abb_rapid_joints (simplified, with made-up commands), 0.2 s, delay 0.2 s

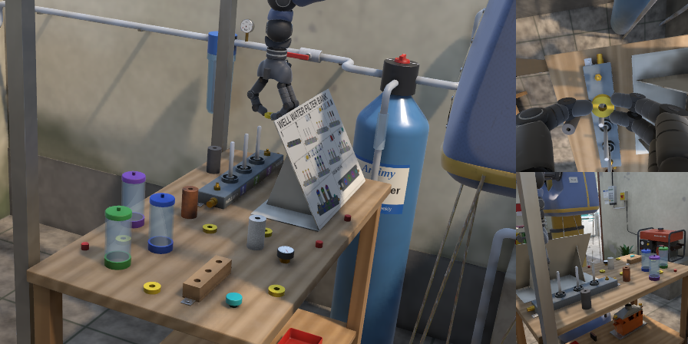R joints 95 57 -118 81 -66 6 -55, 792 -593 168, 1 0 -100, -98 19 -1, 25, tips 0 -25 158, 15 22 159, -15 23 160. Torso joints 879. Base. Camera -21 1427 798, 36 -87 -35, -91 -41 8
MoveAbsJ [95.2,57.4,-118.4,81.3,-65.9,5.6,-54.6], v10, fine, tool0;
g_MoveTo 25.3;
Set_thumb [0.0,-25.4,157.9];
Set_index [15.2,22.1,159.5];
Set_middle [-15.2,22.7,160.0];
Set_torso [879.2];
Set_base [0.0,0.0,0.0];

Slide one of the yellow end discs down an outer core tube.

MoveAbsJ [95.7,55.0,-118.1,83.7,-66.6,5.4,-60.3], v150, fine, tool0;
g_MoveTo 10.7;
Set_thumb [0.0,-23.0,156.3];
Set_index [15.2,19.8,158.6];
Set_middle [-15.2,19.0,158.7];
Set_base [0.1,0.0,0.0];
